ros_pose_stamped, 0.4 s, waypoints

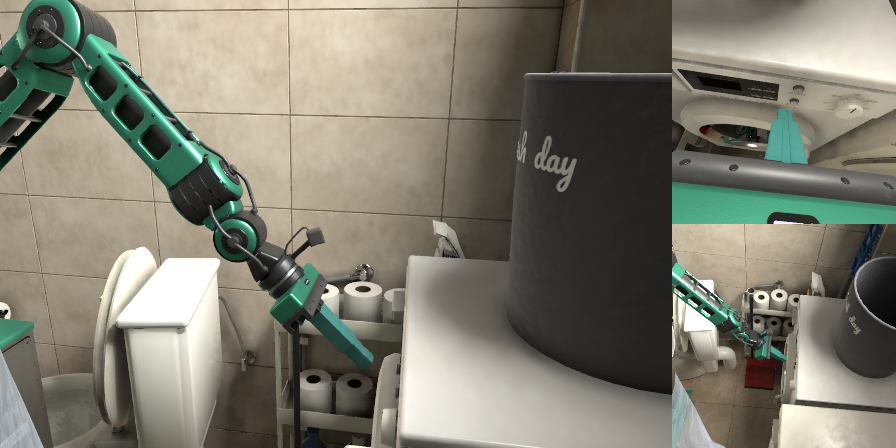R 280 -849 809, 0 -71 -71, -100 0 0, 0. Camera -403 -910 1238, 95 15 -29, 16 -99 1
pose: {position: {x: 0.2795, y: -0.8489, z: 0.8092}, orientation: {x: 0.653, y: -0.653, z: 0.270, w: 0.273}}
gripper: {position: 0.0000}

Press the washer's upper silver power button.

pose: {position: {x: 0.2596, y: -0.8767, z: 0.8088}, orientation: {x: 0.653, y: -0.654, z: 0.269, w: 0.271}}
gripper: {position: 0.0014}
